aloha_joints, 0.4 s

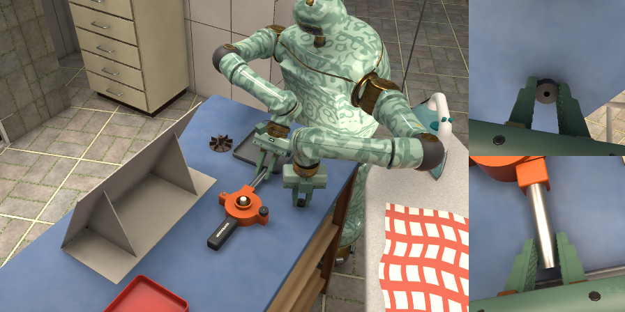R joints 124 -11 -95 85 -139 91 -125, 563 176 840, 53 19 -83, 33 -94 0, 24. L joints 128 61 -97 106 -121 116 57, 550 323 835, 0 2 -100, -78 63 1, 23. Torso joints 103. Base. Camera 1200 868 1722, -46 -60 -66, -79 61 0
[2.228, 1.071, -1.699, 1.857, -2.105, 2.022, 1.000, 0.21, 2.172, -0.197, -1.660, 1.485, -2.423, 1.597, -2.189, 0.21, 0.103, 0.000, 0.000, 0.000]

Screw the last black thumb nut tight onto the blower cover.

[2.290, 1.016, -1.658, 1.782, -2.114, 2.142, 1.193, 0.00, 2.171, -0.196, -1.662, 1.486, -2.427, 1.596, -2.184, 0.00, 0.103, 0.000, 0.000, 0.000]
